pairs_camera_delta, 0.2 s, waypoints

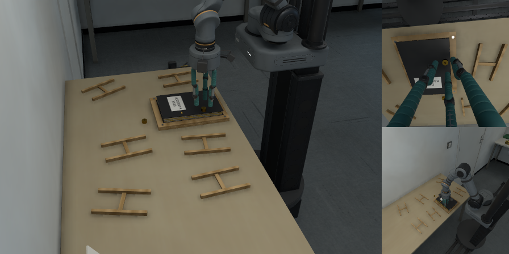R 46 -94 1410, 0 81 58, 78 36 -51, 40. Base. Camera 814, 0 -82 -58

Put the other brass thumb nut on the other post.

position x=-1 y=-2 z=-1 rotation rx=+0.2 ry=+0.1 rz=-0.2
